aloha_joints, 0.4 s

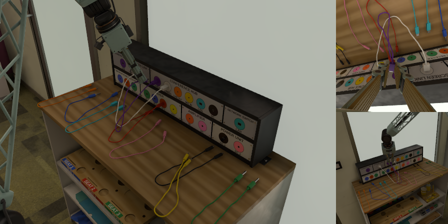R joints 55 28 101 -32 44 83, 391 -729 203, -20 -37 -91, 90 -43 -2, 16. Torso joints 49. Base. Camera -547 -4 817, 61 -57 -56, -69 -73 0
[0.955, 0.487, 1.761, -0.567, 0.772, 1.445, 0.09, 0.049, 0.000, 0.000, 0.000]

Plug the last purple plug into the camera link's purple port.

[0.879, 0.546, 1.646, -0.517, 0.760, 1.301, 0.00, 0.049, 0.000, 0.000, 0.000]
